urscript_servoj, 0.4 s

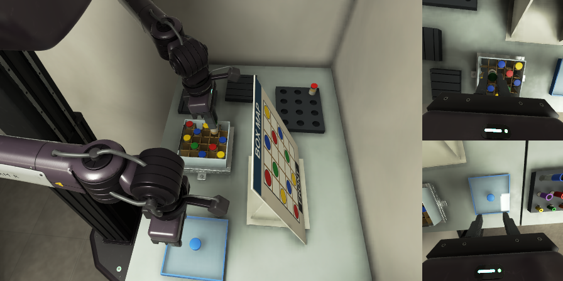R joints -34 -1 1 122 -2 -88 0, 276 -228 142, -1 0 -100, -1 -100 0, 46. L joints -13 25 -43 111 0 -76 49, 310 81 109, 20 0 -98, -1 -100 0, 19. Torso joints 945. Base. Camera 392 -420 708, -11 58 -80, 99 11 -5
servoj([-0.6011, -0.0199, 0.0256, 2.1292, -0.0294, -1.5321, 0.0048]) # right
rq_move(149) # right
servoj([-0.2191, 0.4415, -0.7575, 1.9295, -0.0039, -1.3278, 0.8499]) # left
rq_move(210) # left
set_torso([0.945])
set_base([0.000, 0.000, 0.0000])

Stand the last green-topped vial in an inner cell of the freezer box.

servoj([-0.6008, -0.0199, 0.0255, 2.1279, -0.0294, -1.5311, 0.0049]) # right
servoj([-0.2011, 0.4347, -0.7787, 1.8460, 0.0017, -1.2586, 0.8598]) # left
rq_move(221) # left
